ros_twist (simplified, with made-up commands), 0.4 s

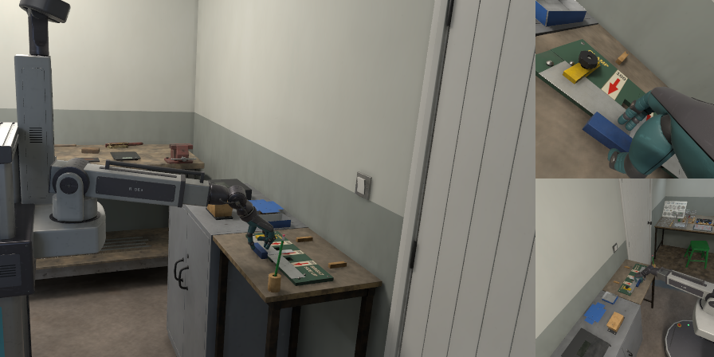R 689 -103 33, 0 0 -100, 100 1 0, 38, tips 15 21 122, 23 74 123, 6 74 123, -9 31 78, -18 32 70. Base. Camera -11 -1730 739, 39 89 -24, 92 -38 7

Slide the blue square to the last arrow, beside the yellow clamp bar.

twist: {linear: {x: 0.001, y: 0.000, z: -0.002}, angular: {x: 0.00, y: 0.00, z: 0.00}}
gripper: {position: 0.026}
thumb: {thumb_x: 0.000, thumb_y: 0.018, thumb_z: 0.000}
index: {index_x: 0.000, index_y: -0.020, index_z: 0.000}
middle: {middle_x: 0.000, middle_y: -0.017, middle_z: 0.000}
ring: {ring_x: 0.000, ring_y: 0.000, ring_z: 0.000}
little: {little_x: 0.000, little_y: 0.000, little_z: 0.000}
cmd_vel: {linear: {x: 0.000, y: 0.000}, angular: {z: 0.000}}
